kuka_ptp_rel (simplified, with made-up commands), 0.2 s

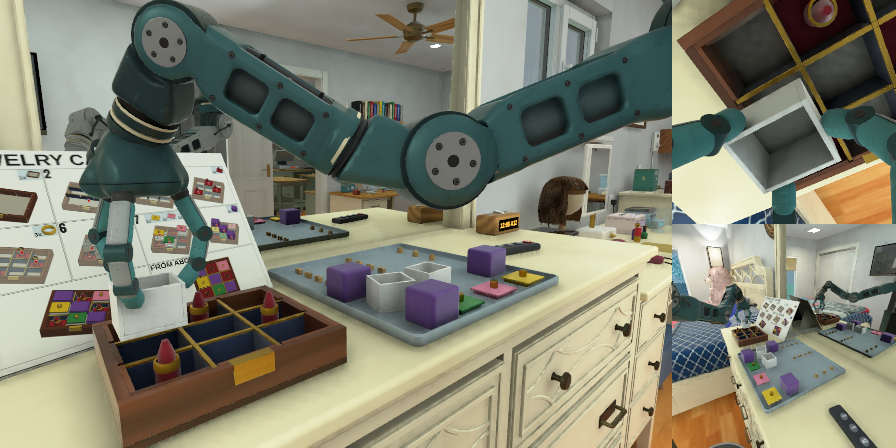R joints -59 61 61 -18 -86 -156, 424 515 118, 0 0 -100, -86 -52 0, 60, tips 0 -38 152, 32 19 152, -33 19 152. Torso joints 692. Base. Camera -12 586 238, 79 -59 -15, -60 -80 -2

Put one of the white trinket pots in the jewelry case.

PTP_REL {A1 0.01, A2 -1.12, A3 -0.12, A4 -0.02, A5 1.20, A6 0.39}
GRIP(45.1)
